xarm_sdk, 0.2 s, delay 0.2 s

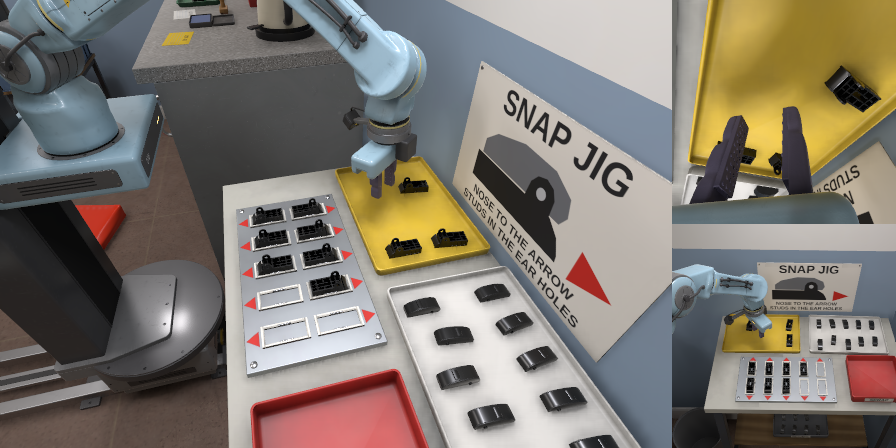R 636 -312 58, 6 -1 -100, 78 62 4, 31. Camera 431 -810 442, 16 72 -68, 97 -23 -2
arm.set_servo_cartesian([635.6, -311.7, 57.6, 177.7, 2.4, 128.6])
arm.set_gripper_position(367)

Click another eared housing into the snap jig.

arm.set_servo_cartesian([686.5, -278.7, 58.1, 179.1, 4.6, 163.0])
